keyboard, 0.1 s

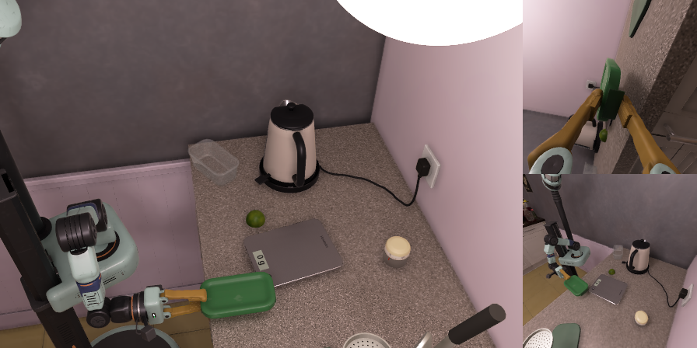R -140 1024 642, 99 2 14, -2 100 0, 23. Camera 1080, 0 70 72, 100 0 0

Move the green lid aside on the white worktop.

> a1 f10 s12 e2 x10
